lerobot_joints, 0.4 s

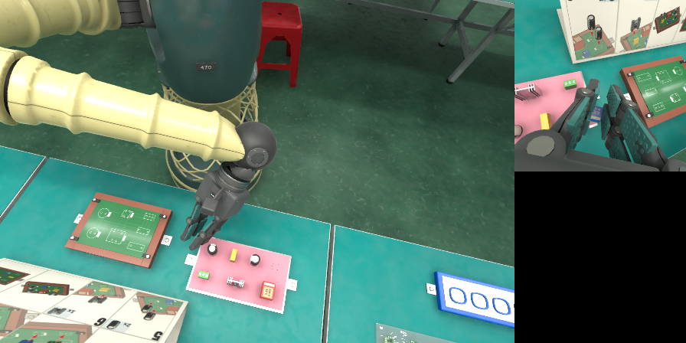R joints 115 20 68 112 80 100 138, 704 -31 874, 42 -50 -75, -77 -63 -1, 14. Torso joints 455. Camera 869 31 1429, -48 13 -87, 12 99 8
{"j1.pos": 115.3, "j2.pos": 19.6, "j3.pos": 67.6, "j4.pos": 112.2, "j5.pos": 79.8, "j6.pos": 99.6, "j7.pos": 138.4, "grip.pos": 13, "t1.pos": 455.0}

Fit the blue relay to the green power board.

{"j1.pos": 124.9, "j2.pos": 15.2, "j3.pos": 54.5, "j4.pos": 109.3, "j5.pos": 98.7, "j6.pos": 97.8, "j7.pos": 155.7, "grip.pos": 0, "t1.pos": 454.8}
